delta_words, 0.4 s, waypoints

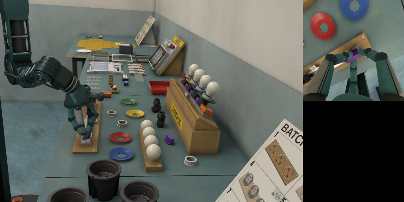R -191 461 926, 21 98 -3, -78 15 -60, 20, tips 0 -11 152, 21 12 153, -17 10 156. Base. Camera 1318, 2 34 94, 100 -7 0

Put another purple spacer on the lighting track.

R right 2 tipnear 1 ccw 1 tipleft 6 close 15t500508496i497498499m509495496 B500500500
